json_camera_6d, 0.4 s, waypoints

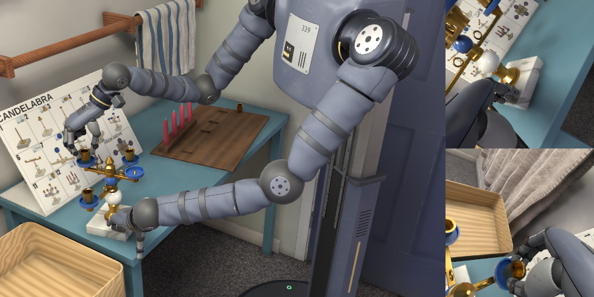R -370 8 1299, -3 87 49, -92 17 -35, 20, tips 15 27 124, 24 63 125, 7 61 126, -11 43 56, -22 42 51. L -241 241 1284, -19 80 56, 48 58 -66, 96, tips 15 12 123, 21 -106 124, 4 -106 126, -13 -107 122, -28 -104 102. Base. Camera 882, 3 -87 -49
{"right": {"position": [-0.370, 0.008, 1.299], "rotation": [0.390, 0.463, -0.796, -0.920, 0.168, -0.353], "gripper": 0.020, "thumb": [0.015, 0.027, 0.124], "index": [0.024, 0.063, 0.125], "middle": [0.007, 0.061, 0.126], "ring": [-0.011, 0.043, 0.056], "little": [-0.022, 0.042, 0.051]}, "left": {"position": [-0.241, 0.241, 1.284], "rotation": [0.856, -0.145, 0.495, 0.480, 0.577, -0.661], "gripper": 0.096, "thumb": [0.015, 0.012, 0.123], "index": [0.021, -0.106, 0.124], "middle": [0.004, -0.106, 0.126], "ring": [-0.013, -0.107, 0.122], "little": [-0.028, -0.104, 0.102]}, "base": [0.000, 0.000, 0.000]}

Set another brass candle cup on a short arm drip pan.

{"right": {"position": [-0.369, 0.010, 1.299], "rotation": [-0.198, 0.477, -0.856, -0.980, -0.116, 0.162], "gripper": 0.005, "thumb": [0.016, 0.042, 0.120], "index": [0.022, 0.056, 0.123], "middle": [0.006, 0.055, 0.123], "ring": [-0.011, 0.043, 0.056], "little": [-0.022, 0.042, 0.051]}, "left": {"position": [-0.240, 0.239, 1.282], "rotation": [0.851, -0.151, 0.502, 0.490, 0.569, -0.660], "gripper": 0.096, "thumb": [0.015, 0.012, 0.123], "index": [0.021, -0.105, 0.124], "middle": [0.004, -0.105, 0.126], "ring": [-0.013, -0.107, 0.122], "little": [-0.028, -0.104, 0.102]}, "base": [0.000, 0.000, 0.000]}
